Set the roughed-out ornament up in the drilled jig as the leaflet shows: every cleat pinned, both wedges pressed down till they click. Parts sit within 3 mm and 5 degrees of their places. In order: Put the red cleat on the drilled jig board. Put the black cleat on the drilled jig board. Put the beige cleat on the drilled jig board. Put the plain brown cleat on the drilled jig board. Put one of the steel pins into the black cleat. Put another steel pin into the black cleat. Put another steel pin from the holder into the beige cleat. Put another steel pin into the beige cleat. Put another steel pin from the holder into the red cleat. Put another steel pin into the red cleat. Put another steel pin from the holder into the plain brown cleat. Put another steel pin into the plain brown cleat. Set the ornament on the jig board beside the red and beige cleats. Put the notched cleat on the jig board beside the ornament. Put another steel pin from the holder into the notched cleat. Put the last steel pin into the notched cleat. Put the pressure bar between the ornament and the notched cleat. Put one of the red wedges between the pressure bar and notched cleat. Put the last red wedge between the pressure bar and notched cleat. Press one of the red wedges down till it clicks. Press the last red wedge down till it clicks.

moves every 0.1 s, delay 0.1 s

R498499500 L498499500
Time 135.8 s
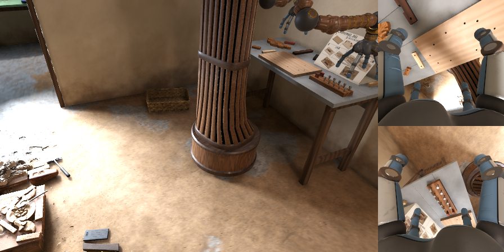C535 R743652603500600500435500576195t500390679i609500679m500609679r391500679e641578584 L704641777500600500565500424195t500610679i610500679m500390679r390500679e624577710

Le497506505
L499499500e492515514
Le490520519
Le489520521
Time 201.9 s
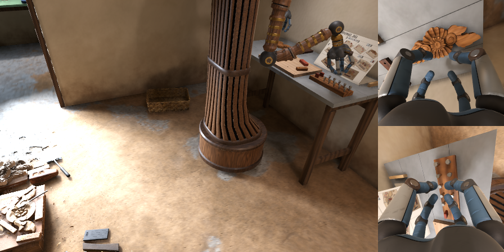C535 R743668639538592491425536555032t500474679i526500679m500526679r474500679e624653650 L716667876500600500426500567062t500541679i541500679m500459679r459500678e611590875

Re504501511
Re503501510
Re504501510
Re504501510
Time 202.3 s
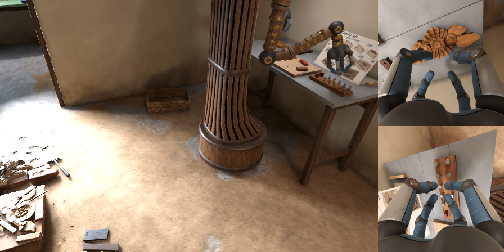C535 R743668639538592491425536555032t500474679i526500679m500526679r474500679e625654654 L716667876500600500426500567062t500541679i541500679m500459679r459500678e611590875

hold
Re503501506
R500500498
hold
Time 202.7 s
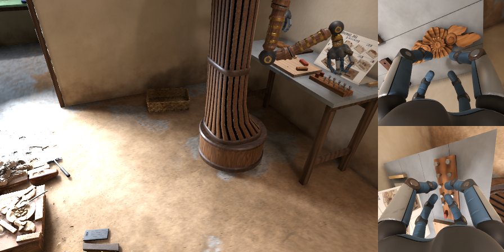C535 R743668639538592492425536555032t500474679i526500679m500526679r474500679e626654658 L716667876500600500426500567062t500541679i541500679m500459679r459500678e611590875

hold
R499500499
hold
R500500501
R502499503501500499500
R504498506502500499500
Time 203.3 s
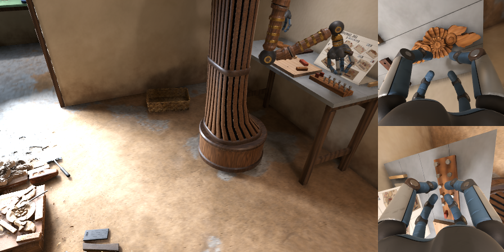C535 R743668639538592491425536555032t500474679i526500679m500526679r474500679e626654658 L716667876500600500426500567062t500541679i541500679m500459679r459500678e611590875

R506498509503499499500
R508497512503499499500e510501506
R509496514503499499500e512501508
R511495515504499498500e512501506
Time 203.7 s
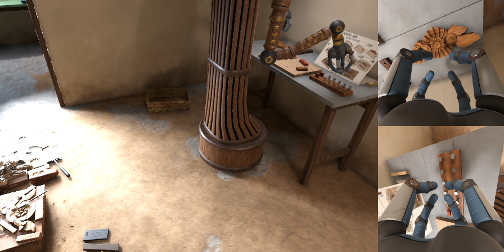C535 R746667644540592495425535556032t500474679i526500679m500526679r474500679e628654659 L716667876500600500426500567062t500541679i541500679m500459679r459500678e611590875

R512494518505499498500e513501504
R513493519505499498500e515501504
R515491520505499498500e517500504
R516490522505499498500e518500504
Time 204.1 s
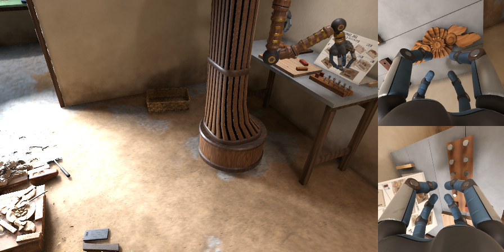C535 R752665652542591501425534557032t500474679i526500679m500526679r474500679e634655662 L716667876500600500426500567062t500541679i541500679m500459679r459500678e611590875

R516489523505498498500e519500503
R516488522505498498500e520500502
R517486522505498497500
R517485522505497497500
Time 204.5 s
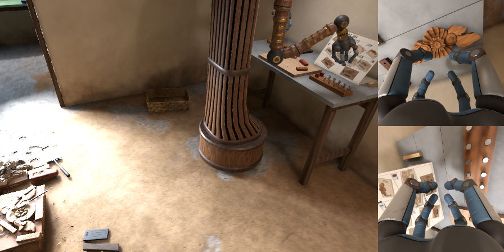C535 R759660663544589509425532558032t500474679i526500679m500526679r474500679e641655663 L716667876500600500426500567062t500541679i541500679m500459679r459500678e611590875

R516485523505497498500
R515485521504497499500
R515485519503497498500e522497494
R514485518503497498500e521497490
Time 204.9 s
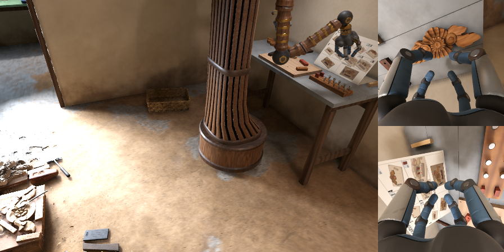C535 R767653674546587516423530556032t500474679i526500679m500526679r474500679e651654662 L716667876500600500426500567062t500541679i541500679m500459679r459500678e611590875

R514485519503497499500e523496487
R514486519502496499500e525495485
R510490514501497500500e521495485
R507492511500497501500e518495484
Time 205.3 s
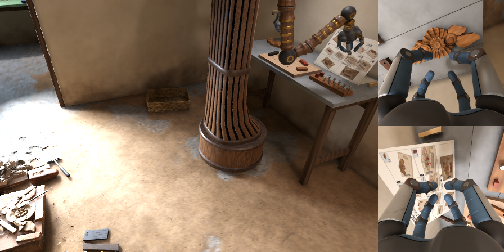C535 R773648682547586521421530554032t500474679i526500679m500526679r474500679e659652658 L716667876500600500426500567062t500541679i541500679m500459679r459500678e611590875

R504495509500497501500e516494483
R502499506499498502500e514495481
R501501503499498502500e514495480
R500503500498498502500e512494479
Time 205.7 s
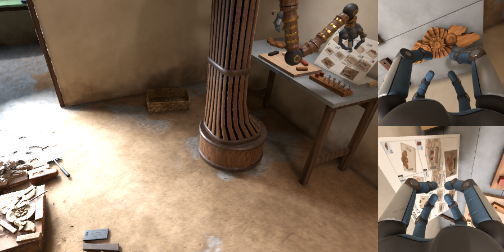C535 R775646687544587521419529551032t500474679i526500679m500526679r474500679e666650650 L716667876500600500426500567062t500541679i541500679m500459679r459500678e611590875

R499506498498499503500e510493478
R497509496497499504500e509493478
R494511494497499505500e508493477
R493513493497499505500e506493477
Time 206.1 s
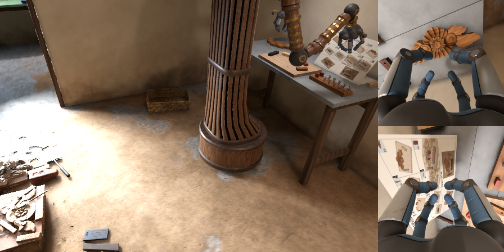C535 R775649686540590518417528548032t500474679i526500679m500526679r474500679e670648641 L716667876500600500426500567062t500541679i541500679m500459679r459500678e611590875

R492514492496500505500e504493478
R490515490496500505500e503493478
R489516489497500506500e502493478
R489516488497500506500e502493480
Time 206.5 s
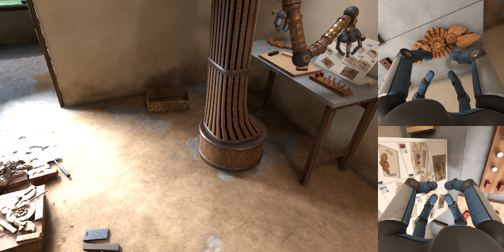C535 R771655683533593512415524546032t500474679i526500679m500526679r474500679e670645632 L716667876500600500426500567062t500541679i541500679m500459679r459500678e611590875

R488516488497500505500e501493481
R488515489497501505500e500494483
R488514489497501505500e501494485
R489513489497501505500e501494486
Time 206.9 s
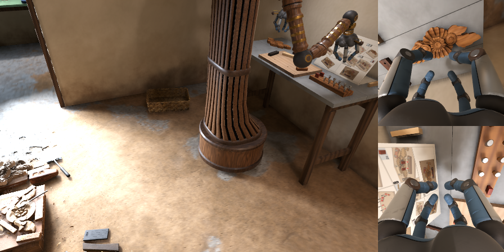C535 R766663678526596508413520546032t500474679i526500679m500526679r474500679e669643624 L716667876500600500426500567062t500541679i541500679m500459679r459500678e611590875

R490512490497501504500e500495488
R490510492498500504500e500495491
R491508492498500503500e500496493
R493507493499501502500e501497494
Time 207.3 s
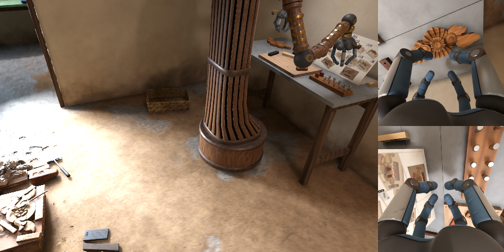C535 R761668674520598503413516546032t500474679i526500679m500526679r474500679e667641619 L716667876500600500426500567062t500541679i541500679m500459679r459500678e611590875

R495505495499501502500
R497502497
hold
hold
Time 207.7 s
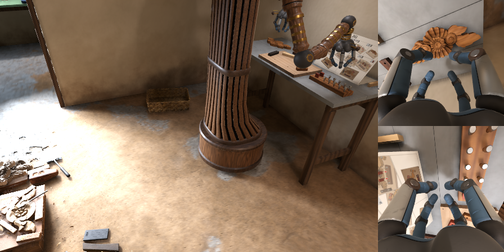C535 R759671672518598501413515546032t500474679i526500679m500526679r474500679e667641617 L716667876500600500426500567062t500541679i541500679m500459679r459500678e611590875

R494503497500499502500e503494490
R488506493500498504500e503488478
R480510488500497506500e502483469
R474514485500496508500e501479464
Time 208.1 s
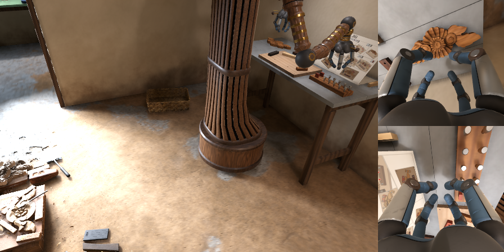C535 R756673670514599501411512545032t500474679i526500679m500526679r474500679e667638612 L716667876500600500426500567062t500541679i541500679m500459679r459500678e611590875

R473516484499495509500e502475464
R476517486499496509500e505474467
R483515490500497506500e505480477
R490512494500498504500e504489487
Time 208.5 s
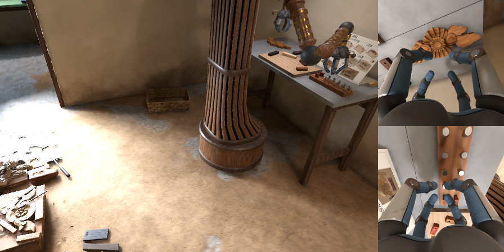C535 R745680664502600500408502539032t500474679i526500679m500526679r474500679e667628596 L716667876500600500426500567062t500541679i541500679m500459679r459500678e611590875

R495506498e504495495
hold
hold
hold
R500505499501500500500t500502500i497500500m500497500r503500500e503497498
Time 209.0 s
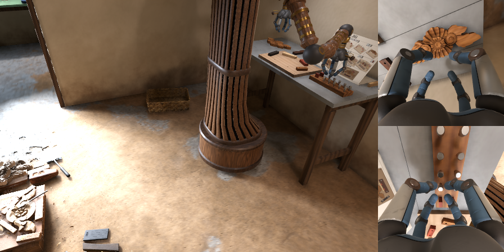C535 R743683664500600500407500538032t500474679i526500679m500526679r474500679e667625593 L716667876500600500426500567062t500541679i541500679m500459679r459500678e611590875

R501511499t500505500i495500500m500495500r505500500e504495495
R500512499e505494495
R499510500t500505500i495500500m500495500r505500500e505494495
R499505500t500505500i495500500m500495500r505500500e504496497
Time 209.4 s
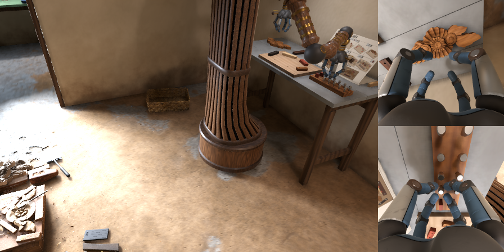C535 R743687663500600500407499538024t500478679i522500679m500522679r478500679e668623591 L716667876500600500426500567062t500541679i541500679m500459679r459500678e611590875

Rt500505500i495500500m500495500r505500500e502499500
Rt500505500i495500500m500494500r505500500
R499500499500501500500t500505500i494500500m500494500r506500500
Rt500500499i494500500m500499500r503500500
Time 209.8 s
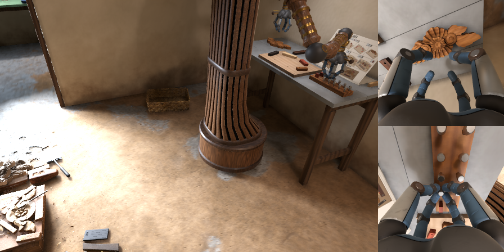C535 R743688664500600500407500538014t500484679i517500679m500517679r483500679e669622590 L716667876500600500426500567062t500541679i541500679m500459679r459500678e611590875

R500498499t500502498i496500497m500495497r505500497
R500491500t500506496i492500494m500490494r509500494e510490493
R499482500i491500494m500489494r510500494e518478485
R498474501i491500495e524469481
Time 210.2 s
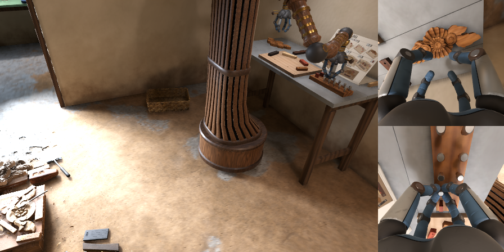C535 R743687664500600500408500539012t500484678i515500679m500516679r484500679e670620589 L716667876500600500426500567062t500541679i541500679m500459679r459500678e611590875

R496469506e523474487
R490471520m500491495e522487500
R485478534e530487506
R481488542e532494514
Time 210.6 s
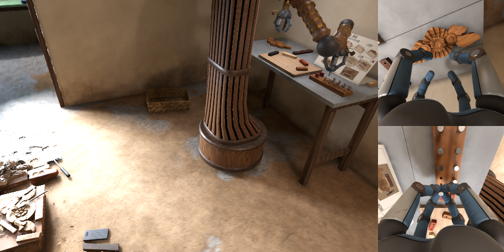C535 R741674668500600500408500539011t500485678i515500679m500515679r485500679e679610584 L716667875500600500426500567062t500541679i541500679m500459679r459500678e611590875

R479496547
R478500549
R479501547e528508530
R478501548e533501530
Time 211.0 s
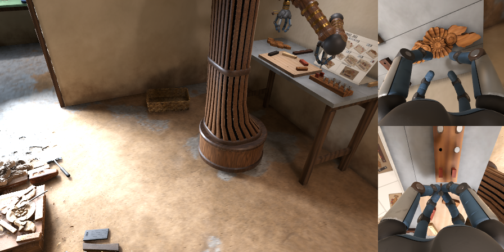C535 R733672688500600500408500539011t500485678i515500679m500515679r485500679e692612593 L716667876500600500426500567062t500541679i541500679m500459679r459500678e611590875

R478500548e532503534
R479500547e534499536
R479501547e530501539
R479501547e524507543
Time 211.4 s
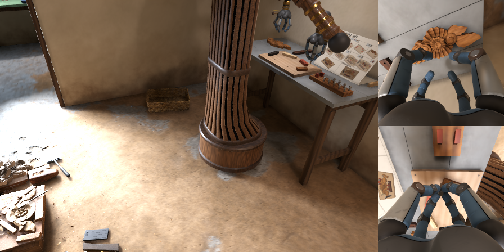C535 R723672713500600500408500539011t500485678i515500679m500515679r485500679e710612612 L716667876500600500426500567062t500541679i541500679m500459679r459500678e611590875

R478501547e528499545
R478500547e525498547
R479500547
R479501547
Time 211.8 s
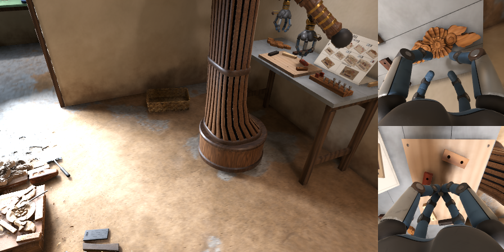C535 R714673732500600499408500539011t500485678i515500679m500515679r485500679e718613628 L716667876500600500426500567062t500541679i541500679m500459679r459500678e611590875

R479500547
R479500547e512498551
R479501547e516489551
R479500547e508493551
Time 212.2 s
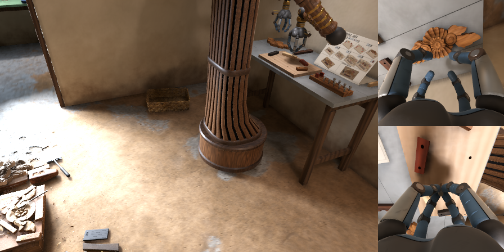C535 R705673753499600499408500539011t500485678i515500679m500515679r485500679e722615652 L716667876500600500426500567062t500541679i541500679m500459679r459500678e611590875

R479500547e500499550
R479500547
R480500546
R481501544
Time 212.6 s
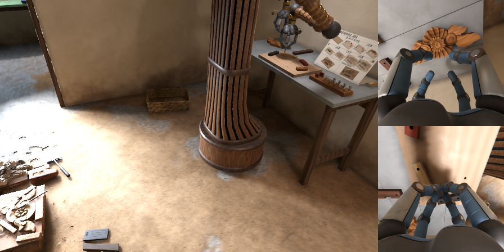C535 R696674775499600499408500539011t500485678i515500679m500515679r485500679e724613676 L716667876500600500426500567062t500541679i541500679m500459679r459500678e611590875

R483503539
R488504529
R493504518
R497502508
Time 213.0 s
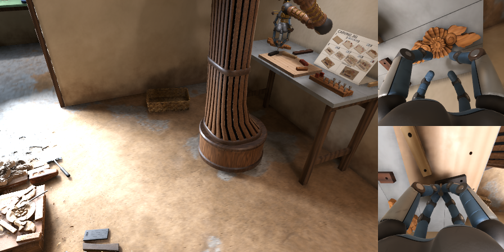C535 R688676793499600499408500539011t500485678i515500679m500515679r485500679e719613694 L716667876500600500426500567062t500541679i541500679m500459679r459500678e611590875

hold
hold
hold
hold
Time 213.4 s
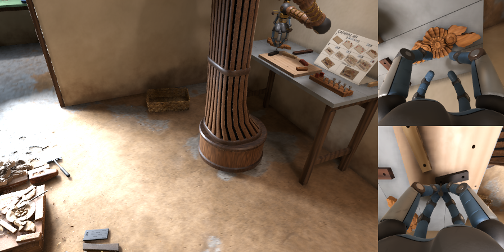C535 R687676795500600500408500539011t500485678i515500679m500515679r485500679e719613696 L716667876500600500426500567062t500541679i541500679m500459679r459500678e611590875

hold
hold
R500499498
hold
Rt500505498i491501495m499491495r510499494
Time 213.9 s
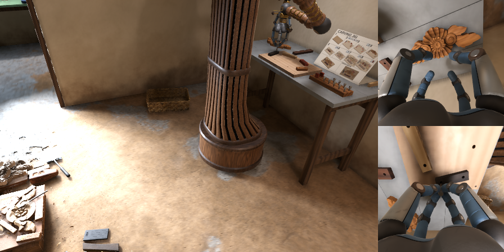C535 R687676795500600500408500539011t500485678i515500679m500515679r485500679e719613696 L716667876500600500426500567062t500541679i541500679m500459679r459500678e611590875

hold
hold
R500505498
R500511497
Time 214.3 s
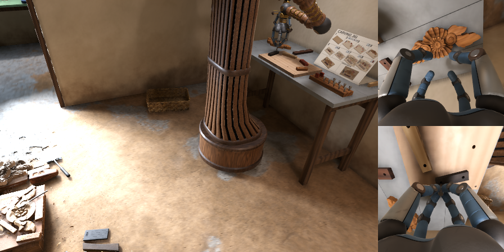C535 R687677795500600500408500539011t500485679i515500679m500515679r485500679e719613696 L716667876500600500426500567062t500541679i541500679m500459679r459500678e611590875

R499515498
R499516499
R498516499
R499514498
